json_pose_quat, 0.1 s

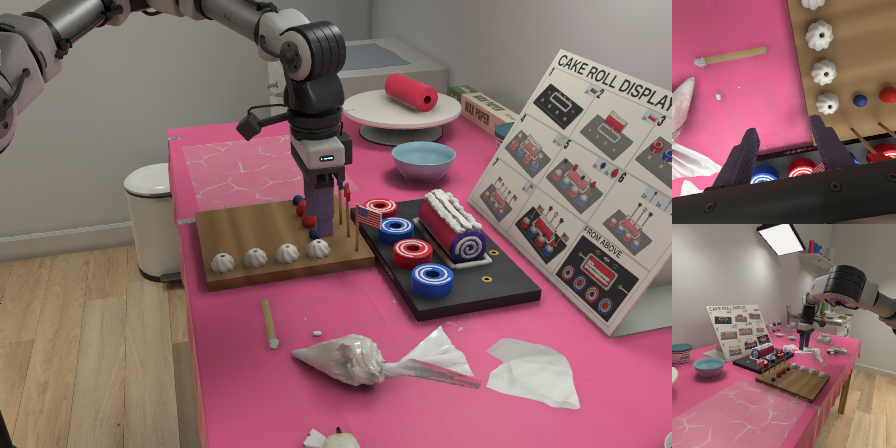R 650 -19 875, 1 -1 -100, 2 100 0, 56. Base. Camera 455 -801 1280, 24 86 -46, 96 -28 -1
{"arm": {"position": [0.650, -0.019, 0.875], "rotation": [0.005, 0.008, 1.000, -0.002], "gripper": 0.056}, "base": [0.000, 0.000, 0.000]}

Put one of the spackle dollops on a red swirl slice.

{"arm": {"position": [0.604, 0.006, 0.858], "rotation": [0.001, 0.008, 1.000, 0.000], "gripper": 0.053}, "base": [0.000, 0.000, -0.001]}
